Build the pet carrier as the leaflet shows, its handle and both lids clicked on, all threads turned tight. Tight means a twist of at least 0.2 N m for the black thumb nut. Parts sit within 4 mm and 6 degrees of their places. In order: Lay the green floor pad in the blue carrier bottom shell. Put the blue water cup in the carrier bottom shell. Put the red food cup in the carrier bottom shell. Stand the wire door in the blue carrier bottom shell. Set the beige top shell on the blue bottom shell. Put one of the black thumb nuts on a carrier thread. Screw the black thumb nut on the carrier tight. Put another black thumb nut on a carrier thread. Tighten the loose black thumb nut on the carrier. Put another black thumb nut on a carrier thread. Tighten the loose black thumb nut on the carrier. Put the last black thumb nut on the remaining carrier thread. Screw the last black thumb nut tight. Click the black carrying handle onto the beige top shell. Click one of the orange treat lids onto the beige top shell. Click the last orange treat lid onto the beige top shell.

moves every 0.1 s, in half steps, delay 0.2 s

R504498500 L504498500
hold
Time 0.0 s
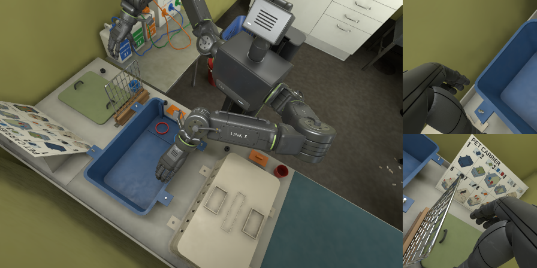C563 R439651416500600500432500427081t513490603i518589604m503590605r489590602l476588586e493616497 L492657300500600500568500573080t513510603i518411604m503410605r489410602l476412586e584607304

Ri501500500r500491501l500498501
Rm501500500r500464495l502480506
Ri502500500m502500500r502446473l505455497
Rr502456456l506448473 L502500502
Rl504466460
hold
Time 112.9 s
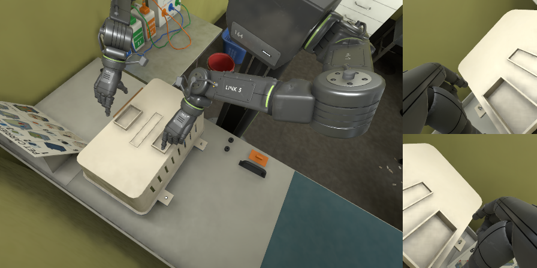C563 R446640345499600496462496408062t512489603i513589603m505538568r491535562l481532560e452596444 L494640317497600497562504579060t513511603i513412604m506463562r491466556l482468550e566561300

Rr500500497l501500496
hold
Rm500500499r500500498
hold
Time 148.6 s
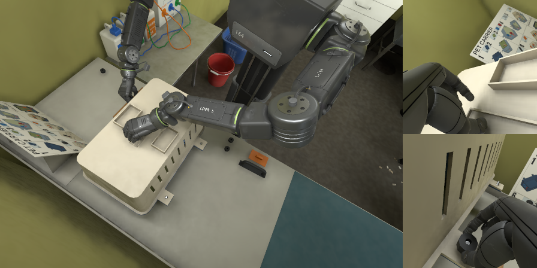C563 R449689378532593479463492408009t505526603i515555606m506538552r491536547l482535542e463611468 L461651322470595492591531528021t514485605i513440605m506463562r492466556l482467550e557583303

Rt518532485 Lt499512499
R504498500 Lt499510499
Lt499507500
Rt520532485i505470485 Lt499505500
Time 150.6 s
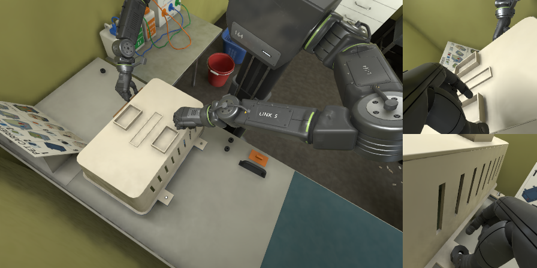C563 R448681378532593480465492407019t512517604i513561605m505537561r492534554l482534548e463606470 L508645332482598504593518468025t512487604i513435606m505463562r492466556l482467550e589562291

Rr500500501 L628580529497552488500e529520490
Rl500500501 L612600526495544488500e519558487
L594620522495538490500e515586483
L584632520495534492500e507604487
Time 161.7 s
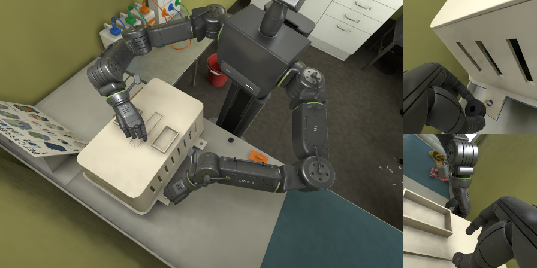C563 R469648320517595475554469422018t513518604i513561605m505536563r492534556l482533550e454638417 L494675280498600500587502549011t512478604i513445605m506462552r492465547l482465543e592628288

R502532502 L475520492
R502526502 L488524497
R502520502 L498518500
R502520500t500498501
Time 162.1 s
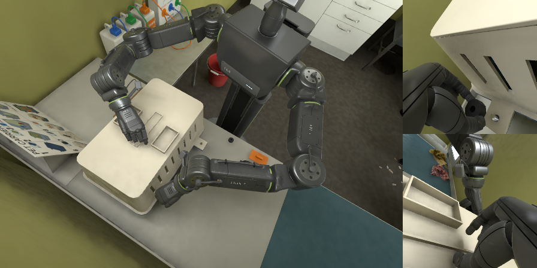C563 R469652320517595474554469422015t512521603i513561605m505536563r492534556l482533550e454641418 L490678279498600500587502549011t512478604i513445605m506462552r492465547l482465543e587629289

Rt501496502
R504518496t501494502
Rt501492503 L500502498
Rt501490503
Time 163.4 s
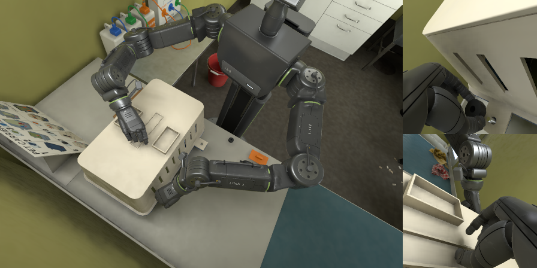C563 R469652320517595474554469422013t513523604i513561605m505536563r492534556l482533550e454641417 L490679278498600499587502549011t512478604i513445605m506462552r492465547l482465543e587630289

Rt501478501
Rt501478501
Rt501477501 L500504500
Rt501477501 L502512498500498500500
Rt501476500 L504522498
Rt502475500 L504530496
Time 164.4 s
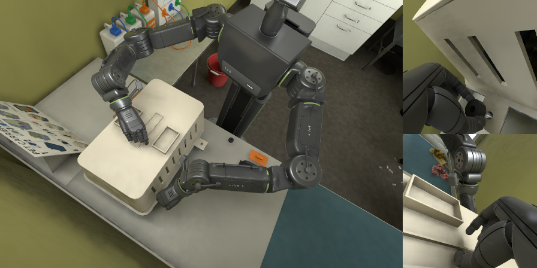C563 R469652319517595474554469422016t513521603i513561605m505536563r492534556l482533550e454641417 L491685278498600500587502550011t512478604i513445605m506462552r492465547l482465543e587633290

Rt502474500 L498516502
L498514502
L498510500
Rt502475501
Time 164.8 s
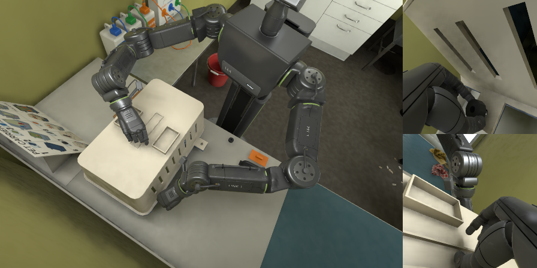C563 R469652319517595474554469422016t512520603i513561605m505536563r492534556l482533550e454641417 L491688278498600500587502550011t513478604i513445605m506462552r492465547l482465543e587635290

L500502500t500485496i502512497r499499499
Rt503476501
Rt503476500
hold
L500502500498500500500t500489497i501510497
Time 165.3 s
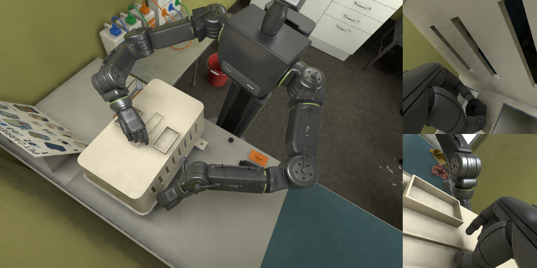C563 R469652319517595474554469422015t512521603i513561605m505536563r492534556l482533550e454641417 L491688278498600499587502550011t514478604i514445605m506462552r491464547l482465543e587635290

L504502500496500504500t500496499i500503499
Rt503476501 L508502497493500509500t500501500i500499500
L514502497491498511500t500501500i500499500
Rt503477501 L516502497491498511500t499502500i500499500
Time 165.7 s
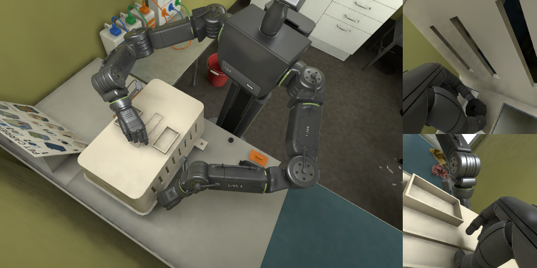C563 R469652319517595474554469422015t513521603i513561605m505536563r492534556l482533550e454641417 L491688277495600497586506550013t514479604i513443605m506462552r491464547l482465543e588635290

L516502499491500513500t499503500i500498500e528504496
L516504501491500513500t499506500i500496500m500500502r500501501l500500501
L516508503491500513500t500511500i500489499m500501505l500501503
Rt503478501 L516510503491500511500t500515500i500483499r500502505
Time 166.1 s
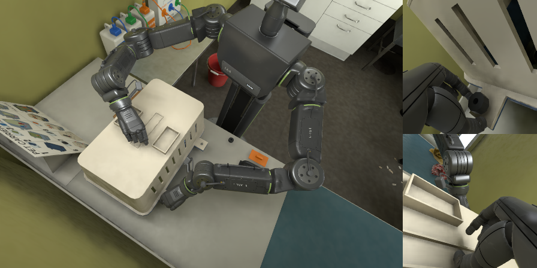C563 R469652319517595474554469422016t513520603i513561605m505536563r492534556l482533550e454641417 L493688277489599492586514550018t513481604i513439606m506462553r491464547l482465543e593636289

L516510503491500513500t500515500i500483499m500500505r500501503l501502504
Rt503479501 L516506503491500513500i500491500m500500505r500501503l500500503
L516508503491500513500r500500504
Rt503480501 L514506503489500513500m500501503l500500501
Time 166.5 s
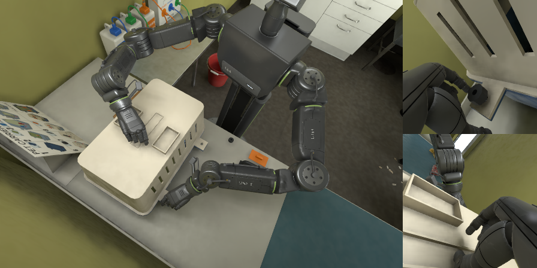C563 R469652319517595474554469422016t513520603i513561605m505536563r492534556l482533550e454641417 L497690277481597486584523549044t513498604i513421605m506463560r491466551l482467548e598639289

L514508505491498511500r500500503l501500501
L514506505491498511500
Rt503481501 L512506505491498511500r500500501l501500501
L510506503491500513500
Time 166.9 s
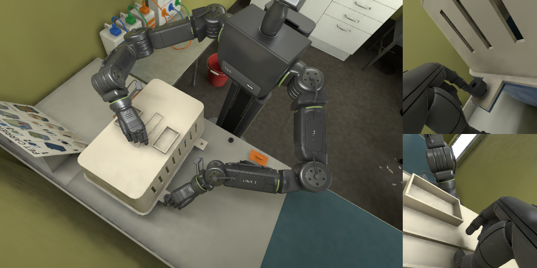C563 R469653319517595474554469422016t513520602i513561605m505536563r492534556l482533550e454641417 L499691277476595481582530548044t513499604i513421605m506464562r491466555l482466549e603642290

Rt504482501 L506504502493500509500
Li499501500l500501501
Rt504483502 L500500502
hold
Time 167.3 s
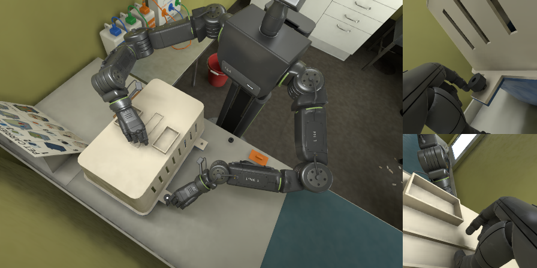C563 R469653319517595474554469422016t513520601i513561605m505536563r492534556l482533550e454641417 L500692277471593477580537547044t513499604i513421605m506464562r491466555l482467550e605645291

Rt504484502
Rt503484502
Rt502485502
hold
L500498504
Rt501486503
L498500504
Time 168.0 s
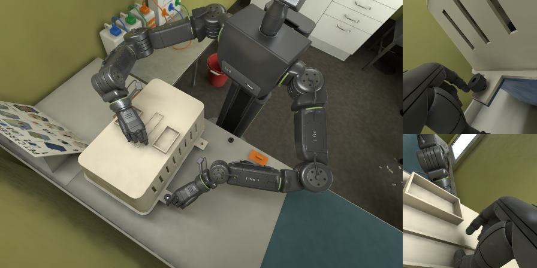C563 R469653320517595474554469422015t514521601i513561605m505536563r492534556l482533550e454641417 L500692277471593477580537547044t513499604i512422605m506464562r491466555l482468550e605645291

Rt500486503
hold
L500500500
hold
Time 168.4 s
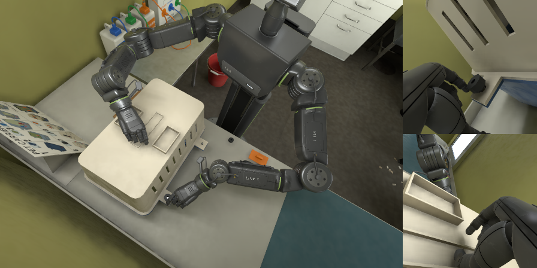C563 R469653320517595474554469422015t514522602i513561605m505536563r492534556l482533550e454641417 L500692278471593477580537547044t513499604i512422605m506464562r491466555l482468550e605645291

Rt500485503 L492500507
Rt499485503 L479500517
L472500532
L475500542e472506502
Rt499484503 L489500551
L510498551i503504501
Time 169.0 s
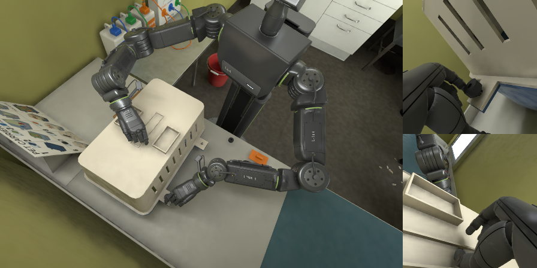C563 R469653320517595474554469422015t514521602i513561605m505536563r492534556l482533550e454641417 L497692280471593477580537547045t513499604i510420604m506464562r491466555l482468550e602646291

Rt498483503 L533500538i503506501
L549500517i502507501
Rt497480502 L549500489i500502501
L534502464
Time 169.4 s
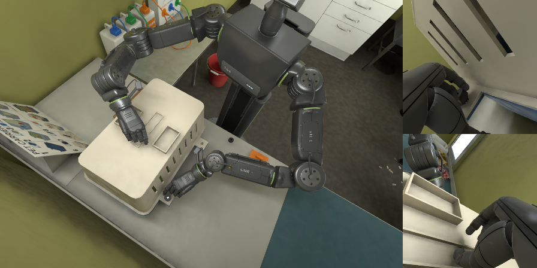C563 R469652320517595474554469422013t514523604i513561605m505536563r492534556l482533550e454641417 L500691288471593477580537547043t513499604i514423605m506464562r491466555l482468550e604647291

Rt498480501 L509502453i499499500
Rt498479501 L481502453
L462500471e466494496
Rt498479501 L451500491i500497499e454500499
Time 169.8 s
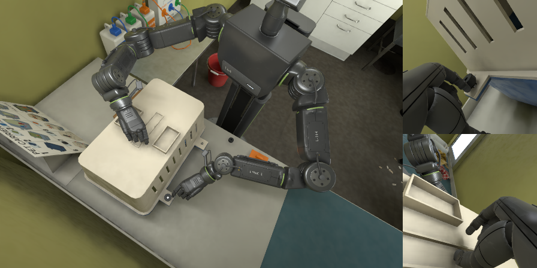C563 R469652320517595474554469422015t513521604i513561605m505536563r492534556l482533550e454641417 L503692281471593477580537547042t513499604i513425606m506464562r491466555l482468550e608645291

Rt498479501 L453500513i501495499e456504501
L462500535i502493499e464508502
L481498551
Rt497480500 L506498554i504501501
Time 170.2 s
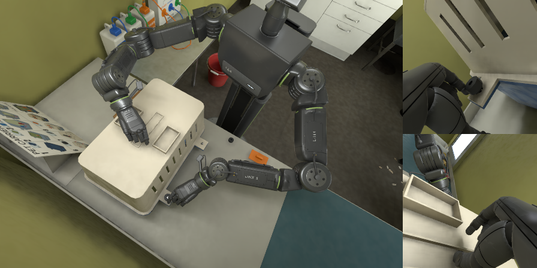C563 R469652319517595475554470422017t513519604i513561605m505536563r492534556l482533550e454641417 L498692280471593477580537548044t513499604i510421604m506464562r491466555l482468550e602646291

Rt497478500 L529500540i503504502
L547502519i502506502
Rt497476501 L547502491i500504501
L536502463i498504500
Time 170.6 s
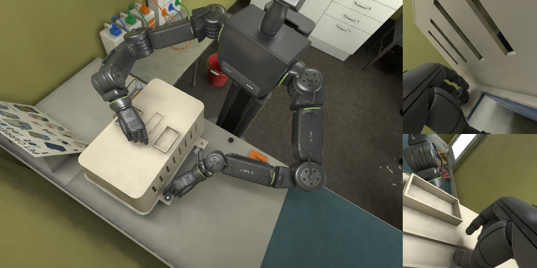C563 R469652320517595475554469422014t514522604i513561605m505536563r492534556l482533550e454641417 L499692288471593477580537547045t513499604i514419605m506464562r491466555l482468550e604647291

L509502451
Rt497476500 L481500455i499500500
L460500471i499499500e464492496
L449500491
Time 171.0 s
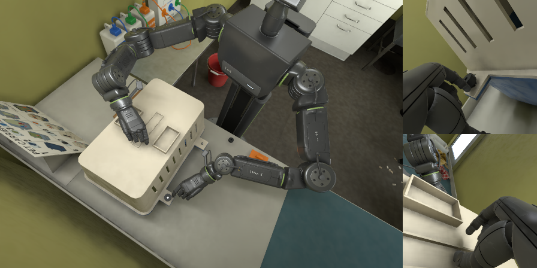C563 R469652320517595474554469422016t513520604i513561605m505536563r492534556l482533550e454641417 L504692282471593477580537547043t513499604i513423605m506464562r491466555l482468550e608646291

L453500513i501495499
L462500537i502494499
Rt498478500 L481498551
L506498554i504501501
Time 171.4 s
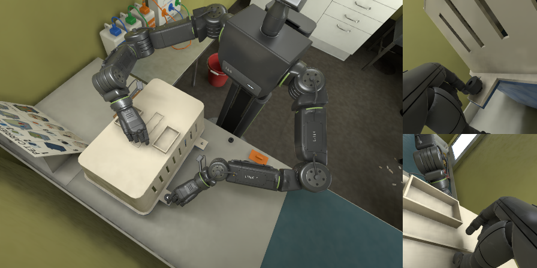C563 R470652319517595475554470422017t513519604i513561605m505536563r492534556l482533550e454641417 L498692280471593477580537548044t513499604i510421605m506464562r491466555l482468550e602646291

L529500540i503505502
Rt496477500 L548502521i502507502
L547500491i500505501
L534502466i499505501
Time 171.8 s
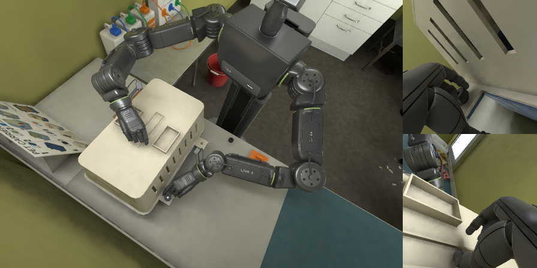C563 R469652320517595474554469422016t513520603i513561605m505536563r492534556l482533550e454641417 L500692288470593477580537547045t513499604i515419605m506464562r491466555l482468550e604647291

L511502451
Rt498477501 L483502451i497503500e488488495
L462500469i498499499e466494496
L449500491e454500499
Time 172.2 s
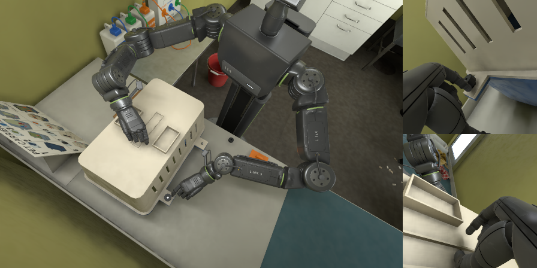C563 R469652320517595474554469422016t513520603i513561605m505536563r492534556l482533550e454641417 L504692282470593477580537547042t513499604i514425606m506464562r491466555l482468550e608645291

L453500513i500493499e456504501
L462500535i501492499
L479498552i503494499
Rt498480500 L506498554i504500501
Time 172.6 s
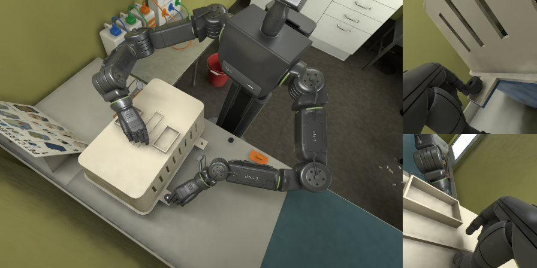C563 R470652319517595475554470422018t513518604i513561605m505536563r492534556l482533550e454641417 L498692280471593477580537548044t513499604i510421605m506464562r491466555l482468550e602646291

L529500542i503504501
Rt497479501 L547502519i502506502
Rt497478502 L547500491i500506501
L536500463i499505501
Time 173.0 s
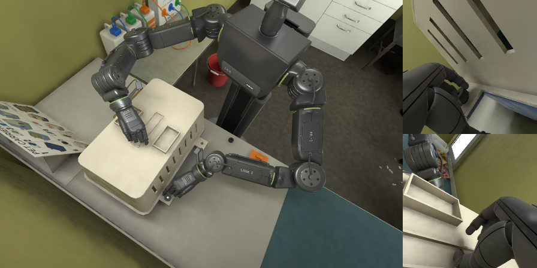C563 R469653320517595475554469422015t514521603i513561605m505536563r492534556l482533550e454641417 L499692288471593477580537547046t513499604i514418605m506464562r491466555l482468550e604647291

Rt498478501 L511502449i499504500
L482502447i498501500
L469500460i499499500e474492496
Le478494498
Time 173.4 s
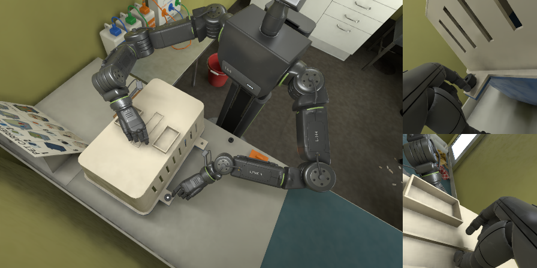C563 R469652320517595474554469422016t513520604i513561605m505536563r492534556l482533550e454641417 L504692282471593477580537547043t513499604i514424606m506464562r491466555l482468550e608645291

Li500497499
Rt498478501
L498500500i500499500
hold
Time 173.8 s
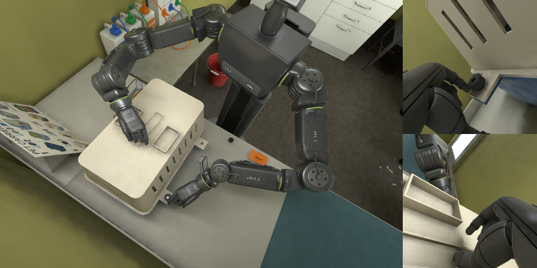C563 R469652320517595475554470422016t514520603i513561605m505536563r492534556l482533550e454641417 L501692278471593477580537547044t513499604i513422605m506464562r491466555l482468550e606645291

Rt498477501 L494502502
Rt498477500 L481502511i500501500
L467502520
L466500534
Rt498479501 L477500546500500500500
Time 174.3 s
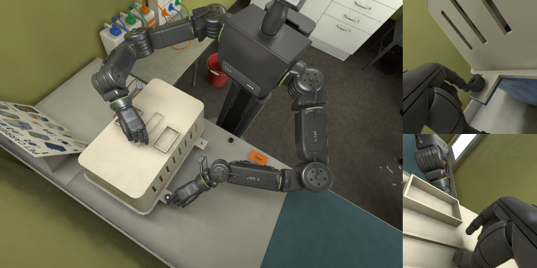C563 R469652319517595475554470422017t513519604i513561605m505536563r492534556l482533550e454641417 L499692279471593477580537547044t513499604i512421605m506464562r491466555l482468550e604645291

L497500550
L519500549i502505501e514504501
Rt497479501 L540500529i502507501e534496498
Rt497478500 L553500506i500508501
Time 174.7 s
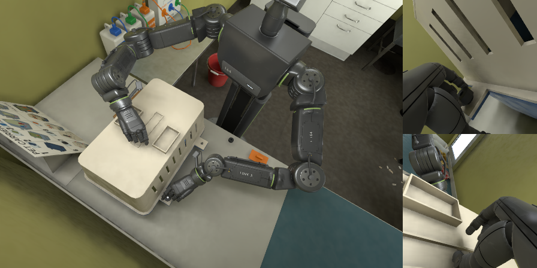C563 R469652320517595475554470422016t514520604i513561605m505536563r492534556l482533550e454641417 L496692285471593477580537547046t513499604i513417604m506464562r491466555l482468550e602647291

L543502477
L523502456i499501500
L493502450i499498500
L469500460
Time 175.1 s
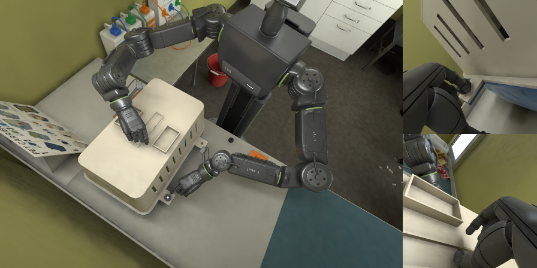C563 R469652320517595474554470422016t513520603i513561605m505536563r492534556l482533550e454641417 L504692285470593477580537547042t513499604i513425605m506464562r491466555l482468550e608646291

L455500481
Rt499480501 L452500503
L458500527i501495500
Rt499481501 L471500544i503496500
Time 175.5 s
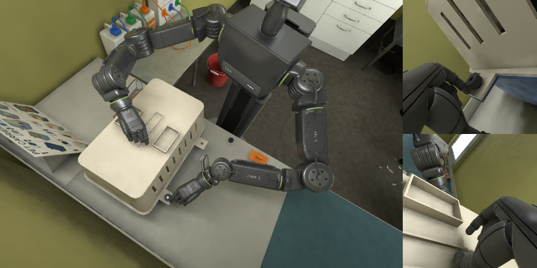C563 R469652319517595475554470422017t513519603i513561605m505536563r492534556l482533550e454641417 L500692279471593477580537547042t513499604i511425605m506464562r491466555l482468550e604646291

Rt499482501 L496500552e492506503
Rt499482502 L520500551i504504501e512502501
Rt498482502 L542500531i503506501
L553500508i501507501
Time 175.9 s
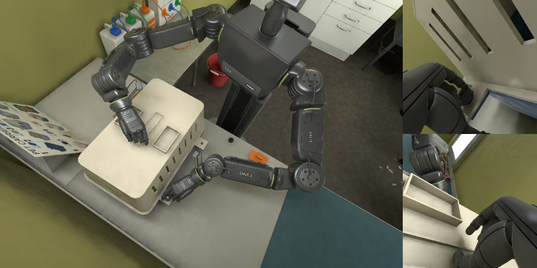C563 R469652320517595475554470422016t514520603i513561605m505536563r492534556l482533550e454641417 L497692286470593477580537547046t513499604i513417605m506464562r491466555l482468550e602647291

L544500475i499503500
L525502454i498500500
L494502446
L473502454
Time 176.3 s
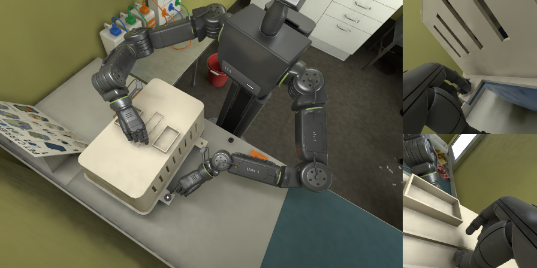C563 R469652320517595474554469422015t513521603i513561605m505536563r492534556l482533550e454641417 L504692285470593477580537547043t513499604i514423605m506464562r491466555l482468550e609646291

L470500470
Rt499480501
hold
hold
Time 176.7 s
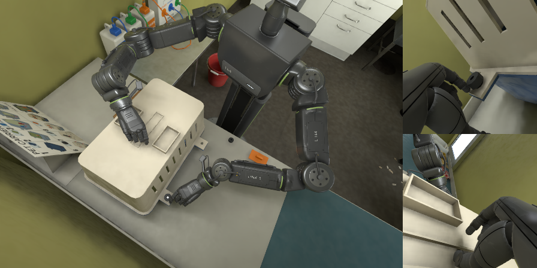C563 R469652320517595475554470422015t514521603i513561605m505536563r492534556l482533550e454641417 L501693278471593477580537547044t513499604i513422605m506464562r491466555l482468550e606645291

Rt498479501
hold
Rt498479501
L498500500
L498502500
Rt497479501
L498502500
Rt497478501
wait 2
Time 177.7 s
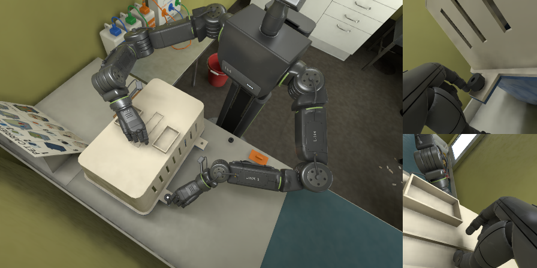C563 R469652320517595475554470422016t513520604i513561605m505536563r492534556l482533550e454641417 L501693278470593477580537547044t513499604i513422605m506464562r491466555l482468550e606645291

L481500509
L463500521e464502500
L460500535
L473500546
L498500552
L522500551i502504501
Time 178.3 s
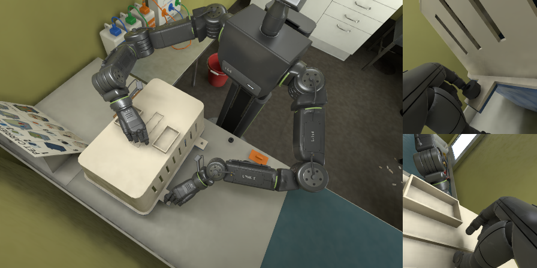C563 R469652319517595475554470422016t514520604i513561605m505536563r492534556l482533550e454641417 L496693282470593477580537547045t513499604i511419605m506464562r491466555l482468550e600646291

L544500529i501505501
L554500504
Rt497477501 L546502473i500501500
L527502452i499499500
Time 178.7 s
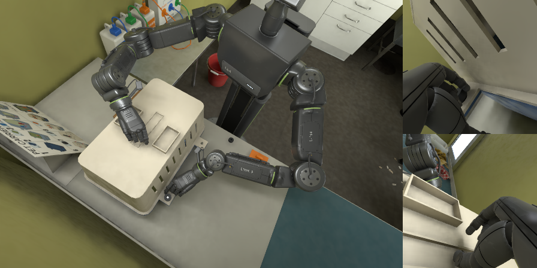C563 R469652320517595475554470422016t513520604i513561605m505536563r492534556l482533550e454641417 L500692288470593477580537547043t513499604i513422606m506464562r491466555l482468550e605647291

Rt497477500 L494502446e500484494
L471500452
L468500470
hold
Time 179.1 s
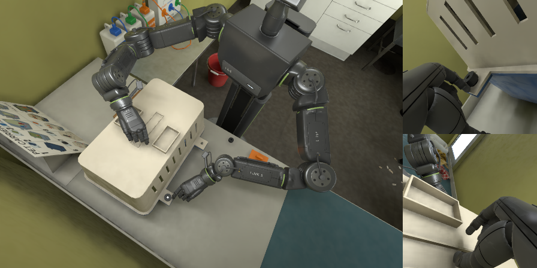C563 R469652320517595475554470422016t513520604i513561605m505536563r492534556l482533550e454641417 L504693281470593477580537547044t513499604i513422606m506464562r491466555l482468550e607645291

hold
Rt497478500 L496500500
hold
hold
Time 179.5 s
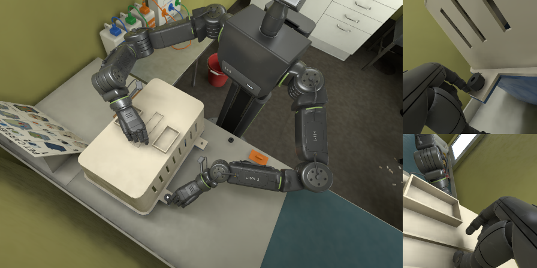C563 R469652320517595475554470422017t513519603i513561605m505536563r492534556l482533550e454641417 L501693278470593477580537547044t513499604i512422606m506464562r491466555l482468550e605645291

Rt498479501 L490496499502498496500t500494500i500504499
L484494497506498494500t500488500i500510499
Rt498480501 L480492495509496489500t500488500i500511500
L480492497509496489500t500489500i500512500
L480492499509496487500t499493500i500505500
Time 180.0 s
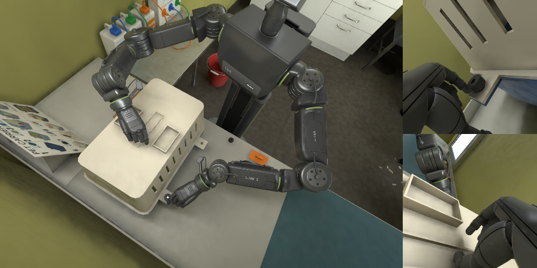C563 R469652320517595475554470422017t513520603i513561605m505536563r492534556l482533550e454641417 L499692278473594479580535548033t513492604i512429605m506464562r491466555l482468550e603644290

Rt498479501 L482490499509496489500t499499500i500505500
L482484499509496489500t500499500
L480478501511498489500
L480478501511498489500t501493499i501507499m500500499r500500499l500500499
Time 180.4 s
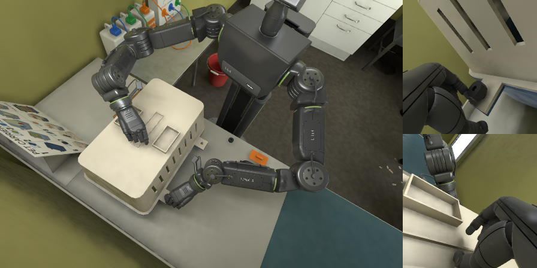C563 R469652320517595475554470422016t513520603i513561605m505536563r492534556l482533550e454641417 L496691277480597484581526553021t512485604i512438605m506464562r491466555l482468550e598641290

L480486503511498487500t501488498i502513498m500500497r500500497l501500498
L482494501509496489500t501486497i502515496
L482500503509496489500t500503501i500497501m499500502r500500501l500500501
L484504507509496489500i500494501m499500502r500500502l500500501
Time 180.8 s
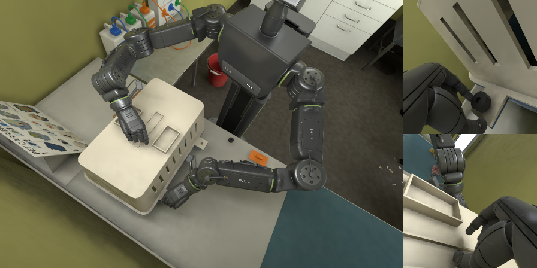C563 R469652320517595475554470422016t514520603i513561605m505536563r492534556l482533550e454641417 L493688277487599490582517555008t513475603i513444605m506464560r491466553l482467549e593638289

Rt497479501 L487506511509496489500t500509502i500493501e472492504
L492508507507498491500i500497500m500500501r500500501l500500501e480490501
Lt500501500i500500499
Li500501500
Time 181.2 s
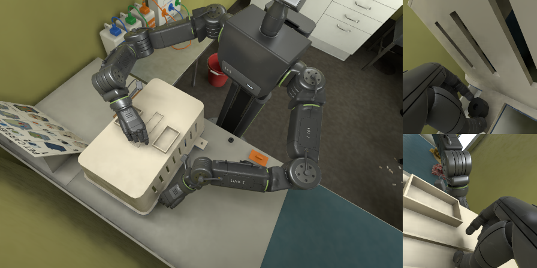C563 R469652320517595475554470422016t513520604i513561605m505536563r492534556l482533550e454641417 L492689279492600495581509558019t513483605i513438606m505464562r492466555l482468550e589636290

L498500500
Rt497477501
hold
Lt500494500i500506500
Lt500489500i500511500
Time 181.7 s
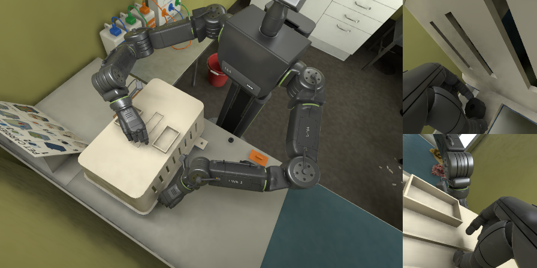C563 R469652320517595474554470422016t513520604i513561605m505536563r492534556l482533550e454641417 L491689279493600496581508558019t513482605i513438606m505464562r492466555l482468550e588636290

Rt498477500 Lt500496499i500505499
Lt501486496i502514495m500500498r500500498l501499498
Rt498477499 Lt503474490i504526489m500500497
Lt504468486i505531485r500500497
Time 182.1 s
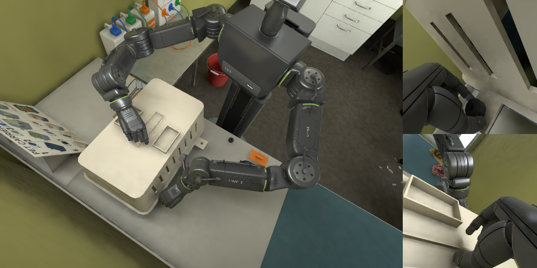C563 R469652320517595475554470422016t513520605i513561605m505536563r492534556l482533550e454641417 L491689279493600496581508558011t512477604i513443605m505464561r492466555l482467549e588636290

Rt497477499 Lm500500497l500500498
Rt498478500 Lm500500497r500500498
Rt498479501 Lt507469486r500500498l500500498
Rt498479501 Lm500500497r500500498l501500498
